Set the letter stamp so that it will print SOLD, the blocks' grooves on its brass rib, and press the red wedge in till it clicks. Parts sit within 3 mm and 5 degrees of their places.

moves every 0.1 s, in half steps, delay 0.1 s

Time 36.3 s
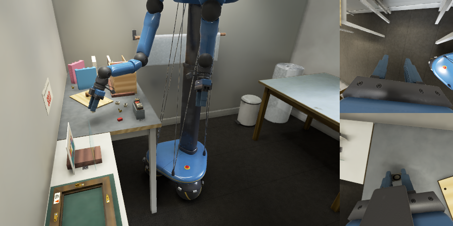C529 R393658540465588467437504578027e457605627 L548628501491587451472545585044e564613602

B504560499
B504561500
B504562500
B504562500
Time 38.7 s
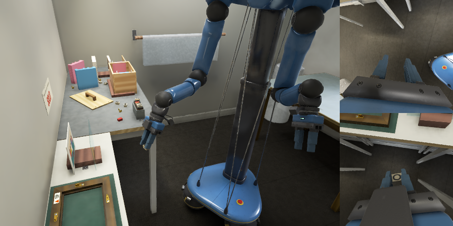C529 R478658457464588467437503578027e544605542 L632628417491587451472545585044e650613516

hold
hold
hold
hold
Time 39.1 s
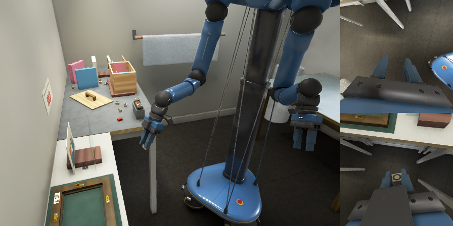C529 R477658458465588467437504578027e544605542 L632628418491587451472545585044e650613516

hold
hold
R494496519500508500500
R489494537500516500500
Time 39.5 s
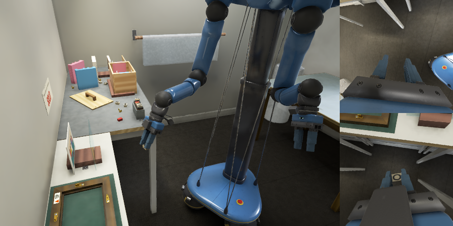C529 R477658458464588468438503578027e544605542 L632628417491587451472545585044e650613516

R486492552499524498500
R481488565499532498500
R479488575500536500500
R479488578500536500500
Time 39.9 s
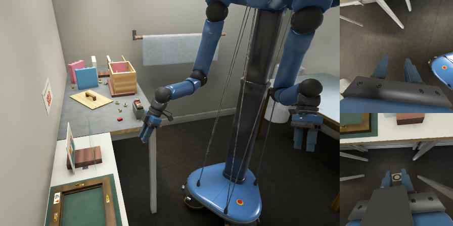C529 R473655473458588476459505591027e547608550 L632628417491587451472545585044e650613516

R479488580502536499500
R479488580502538499500
R481488579500538500500
R483488578500536500500
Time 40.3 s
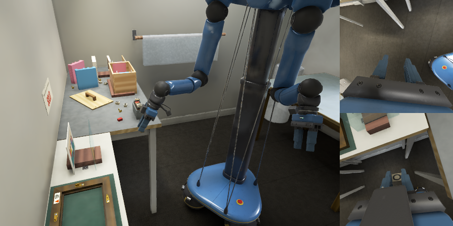C529 R469653488454588488483505598027e548610554 L632628417491587451472545585044e650613516

R483486578502536499500
R483488578503536501500
R482488576501538502500
R483488578503538501500
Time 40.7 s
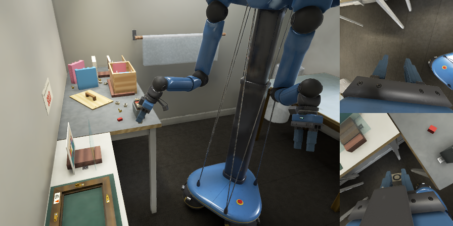C529 R465650506452588501511504599027e550611559 L632628417491587451472545585044e650613516

R485488577503536501500
R487488576503536501500
R487488576504538503500
R487490573504536503500
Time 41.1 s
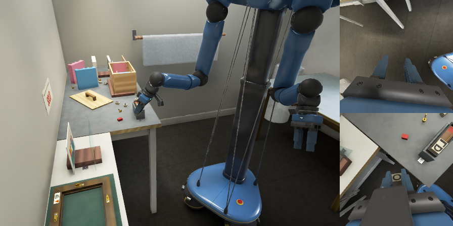C529 R462648523454587516539503592027e550612562 L632628417491587451472545585044e650613516

R489490572503536501500
R490490574503536501500
R489490572505536502500
R489492572505538502500
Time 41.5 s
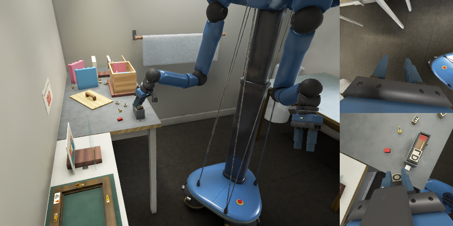C529 R459645542461586532565502576027e549612564 L632628417491587451472545585044e650613516

R490494570505538502500
R492496569505536502500
R493500566504536503500
R495504565504536503500
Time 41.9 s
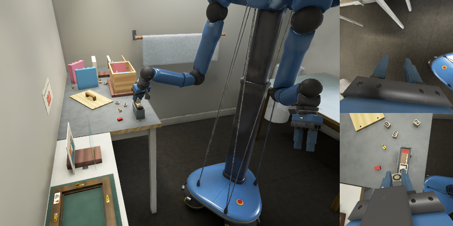C529 R457645557471585545584501554027e545611565 L632628417491587451472545585044e650613516

R496508560504532500500
R496514551504528500500
R498524532503518501500
R499530516501510502500
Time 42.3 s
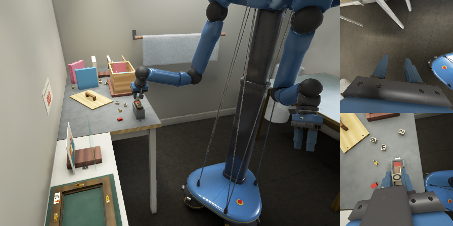C529 R456647568480583552593500536027e542610566 L632628417491587451472545585044e650613516

R501520506
R500506500500500500500
hold
hold
R502508499
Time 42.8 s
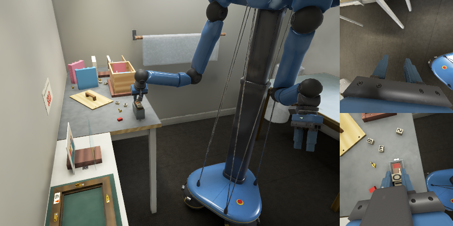C529 R456651569481583553594500533027e542610566 L632628417491587451472545585044e650613516

R502518499
R502518499
R502514499
R502508499
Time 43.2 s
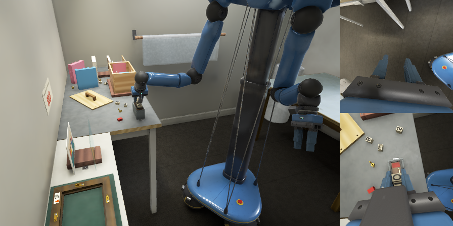C529 R457654569481583553594500533027e542610566 L632628417491587451472545585044e650613516

R502504499
R502504499
R501504497
R502504495
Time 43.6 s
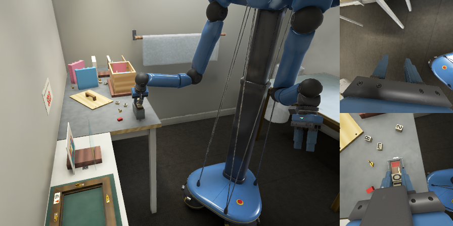C529 R457656569481583553594500533027e543611566 L632628417491587451472545585044e650613516

R502504495
hold
hold
hold
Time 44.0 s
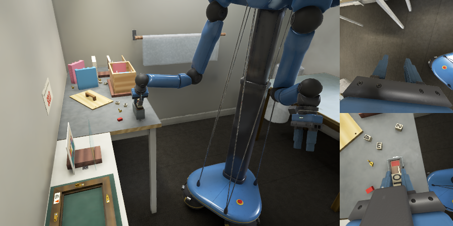C529 R457656568481583553594500533027e543610566 L632628418491587451472545585044e650613516

R503500496499500498517
hold
hold
hold
hold
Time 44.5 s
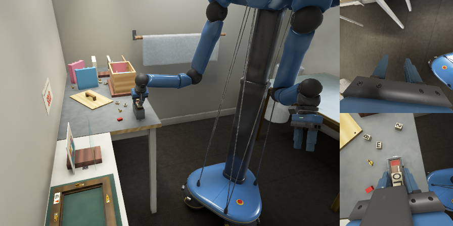C529 R457656568482583553594500533044e542610566 L632628417491587451472545585044e650613516

hold
hold
hold
hold
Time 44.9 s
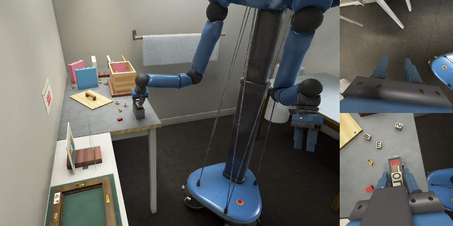C529 R457656568482583553594500533044e542610566 L632628417491587451472545585044e650613516

hold
R498480501500498500500
R498464505499494498500
R495466512496482497500
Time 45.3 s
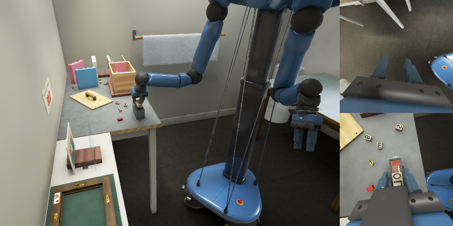C529 R457652568481583552594499535044e543610566 L632628417491587451472545585044e650613516

R492476520496472496500
R490484525497466495500
R488492526497464495500
R490496525497464495500
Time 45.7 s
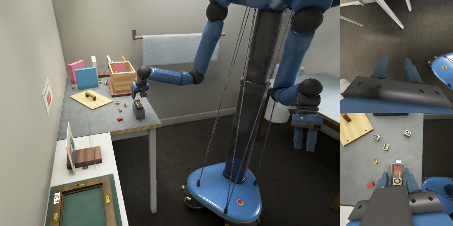C529 R455649572474585545584497554044e546611569 L632628417491587451472545585044e650613516

R489498523497464495500
R490500525497464495500
R490500525497464495500
R493500526499464494500
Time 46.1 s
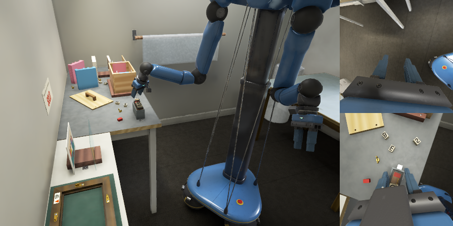C529 R453648578466588534565496576044e549613572 L632628417491587451472545585044e650613516

R491500527500464496500
R491502527498462496500
R492502524498462496500
R495502525500464496500
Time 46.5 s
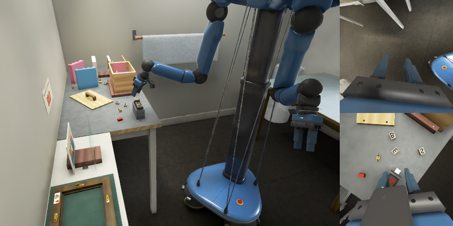C529 R451649584461589522541495591044e552613574 L632628417491587451472545585044e650613516

R495504525500464496500
R493504526500464496500
R493504526501464497500
R495504525499462498500
